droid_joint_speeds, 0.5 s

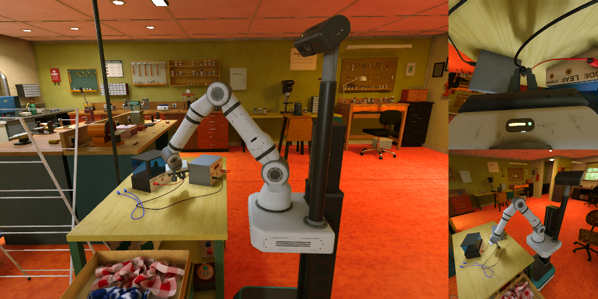R joints 9 31 113 -60 51 117, 523 -230 89, -7 -68 -73, 98 9 -18, 13. Torso joints 490. Base. Camera 224 998 569, 5 -96 -26, -100 -5 -1

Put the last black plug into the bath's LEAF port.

[0.05, -0.08, 0.16, -0.50, -0.34, -0.20, 1.00, 0.000, 0.000, 0.000, 0.000]
